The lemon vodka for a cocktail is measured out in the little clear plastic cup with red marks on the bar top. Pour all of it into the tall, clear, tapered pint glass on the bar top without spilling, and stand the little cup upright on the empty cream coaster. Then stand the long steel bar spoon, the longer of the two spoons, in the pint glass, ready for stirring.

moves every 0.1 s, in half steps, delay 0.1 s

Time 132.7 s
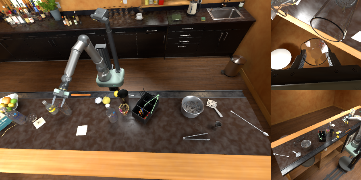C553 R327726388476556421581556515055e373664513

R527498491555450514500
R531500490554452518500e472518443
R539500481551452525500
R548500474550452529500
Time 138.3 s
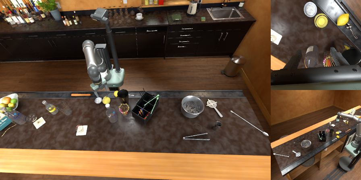C553 R422716413502600494574503568080e390665502

R519496526502506496500
R509500511
hold
hold
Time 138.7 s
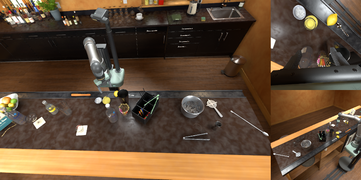C553 R426715418505600495576500565080e390665505

hold
hold
B500503500
B500507500
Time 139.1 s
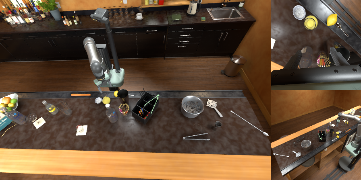C553 R426715418505600495576500565080e390665505

R503500500 B500512500
B500516500
B500521500
B500525500
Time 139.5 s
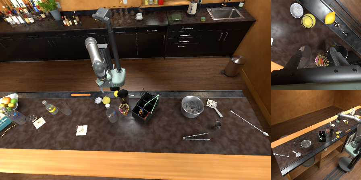C553 R432715418505600495576500565080e397665505

B500530500
B500534500
B500538500
B500541501
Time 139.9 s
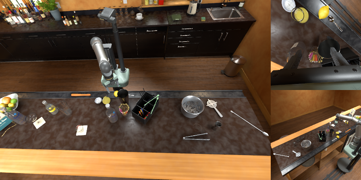C553 R446715418505600495576500565080e412665504

B500545501
B500549500
B500553500
B500555500
